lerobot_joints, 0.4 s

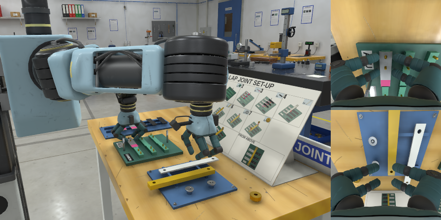R joints 99 63 -110 120 88 -78 -28, 406 -233 87, 0 0 -100, 9 100 0, 22, tips 19 -19 109, 19 19 109, -19 19 109, -19 -19 109. L joints 87 46 -112 129 -108 75 81, 331 138 19, 1 3 -100, 100 -8 0, 23, tips 19 20 109, 19 -20 109, -19 -20 109, -19 19 109. Torso joints 672. Base. Camera 6 -778 425, 45 85 -28, 88 -48 -2
{"right_j1.pos": 99.4, "right_j2.pos": 62.5, "right_j3.pos": -110.2, "right_j4.pos": 120.4, "right_j5.pos": 87.5, "right_j6.pos": -77.6, "right_j7.pos": -27.6, "right_grip.pos": 19, "right_thumb_x.pos": 18.6, "right_thumb_y.pos": -18.8, "right_thumb_z.pos": 109.3, "right_index_x.pos": 18.6, "right_index_y.pos": 19.0, "right_index_z.pos": 108.9, "right_middle_x.pos": -18.6, "right_middle_y.pos": 19.0, "right_middle_z.pos": 108.9, "right_ring_x.pos": -18.6, "right_ring_y.pos": -19.0, "right_ring_z.pos": 108.9, "left_j1.pos": 86.7, "left_j2.pos": 46.4, "left_j3.pos": -111.7, "left_j4.pos": 128.7, "left_j5.pos": -108.0, "left_j6.pos": 74.7, "left_j7.pos": 80.8, "left_grip.pos": 21, "left_thumb_x.pos": 18.5, "left_thumb_y.pos": 19.9, "left_thumb_z.pos": 108.8, "left_index_x.pos": 18.6, "left_index_y.pos": -19.5, "left_index_z.pos": 108.8, "left_middle_x.pos": -18.6, "left_middle_y.pos": -19.5, "left_middle_z.pos": 108.5, "left_ring_x.pos": -18.6, "left_ring_y.pos": 19.4, "left_ring_z.pos": 108.6, "t1.pos": 671.8, "forward.pos": 0.0, "left.pos": 0.0, "turn_left.pos": 0.0}

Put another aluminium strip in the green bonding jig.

{"right_j1.pos": 99.4, "right_j2.pos": 62.5, "right_j3.pos": -110.2, "right_j4.pos": 120.5, "right_j5.pos": 87.5, "right_j6.pos": -77.6, "right_j7.pos": -27.5, "right_grip.pos": 20, "right_thumb_x.pos": 18.6, "right_thumb_y.pos": -19.0, "right_thumb_z.pos": 109.4, "right_index_x.pos": 18.6, "right_index_y.pos": 19.5, "right_index_z.pos": 109.3, "right_middle_x.pos": -18.6, "right_middle_y.pos": 19.5, "right_middle_z.pos": 109.3, "right_ring_x.pos": -18.6, "right_ring_y.pos": -19.5, "right_ring_z.pos": 109.3, "left_j1.pos": 90.3, "left_j2.pos": 59.7, "left_j3.pos": -111.3, "left_j4.pos": 132.4, "left_j5.pos": -105.3, "left_j6.pos": 75.7, "left_j7.pos": 70.2, "left_grip.pos": 25, "left_thumb_x.pos": 18.5, "left_thumb_y.pos": 22.1, "left_thumb_z.pos": 108.7, "left_index_x.pos": 18.6, "left_index_y.pos": -21.7, "left_index_z.pos": 108.7, "left_middle_x.pos": -18.6, "left_middle_y.pos": -21.5, "left_middle_z.pos": 108.5, "left_ring_x.pos": -18.6, "left_ring_y.pos": 21.8, "left_ring_z.pos": 108.6, "t1.pos": 671.8, "forward.pos": -0.1, "left.pos": -0.1, "turn_left.pos": 0.0}
